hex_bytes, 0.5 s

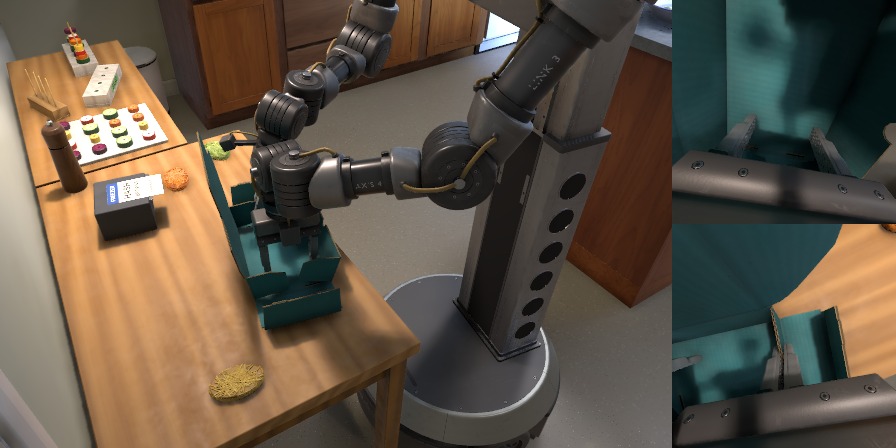R -168 667 831, -30 95 -9, -30 0 95, 3. L -98 692 696, 2 100 -9, 96 0 28, 75. Base. Camera 707, -1 65 76, 100 2 0

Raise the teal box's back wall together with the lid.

7EF7FC887800800800F59800800800800800800528800800800
